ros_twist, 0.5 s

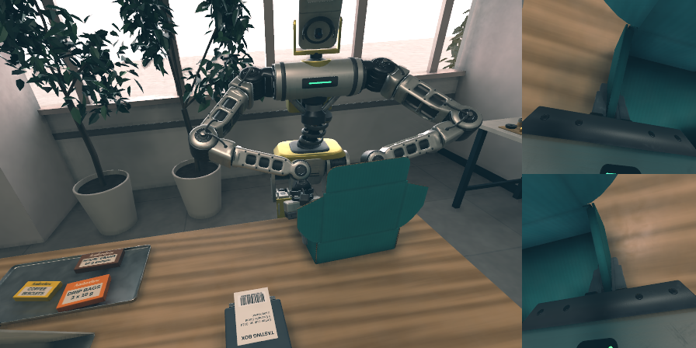R 415 -90 29, 44 6 -90, 14 -99 0, 9. L 379 142 25, 40 6 -91, 15 -99 0, 9. Base. Camera 1007 -224 584, -88 1 -48, 4 100 -6

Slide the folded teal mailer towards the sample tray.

right_twist: {linear: {x: 0.002, y: 0.001, z: 0.010}, angular: {x: 0.00, y: -0.02, z: 0.00}}
right_gripper: {position: 0.000}
left_twist: {linear: {x: 0.006, y: 0.002, z: 0.018}, angular: {x: 0.02, y: -0.09, z: -0.02}}
left_gripper: {position: 0.000}
cmd_vel: {linear: {x: 0.000, y: 0.000}, angular: {z: 0.000}}
